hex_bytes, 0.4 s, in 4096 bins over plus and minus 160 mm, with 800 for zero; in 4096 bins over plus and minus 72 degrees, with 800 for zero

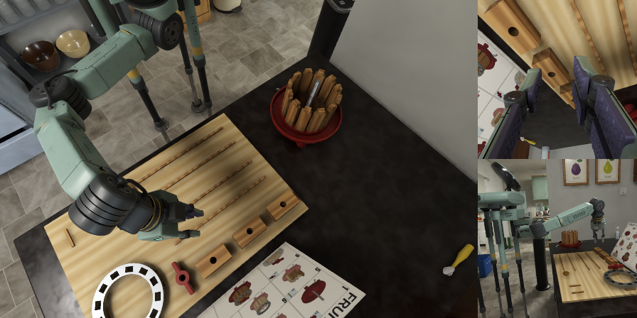R -105 602 106, 37 93 5, -13 0 99, 32. Base. Camera 1551, 0 91 41, 100 0 0

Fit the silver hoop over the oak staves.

CEE65278E7728EA62F9FA800800800
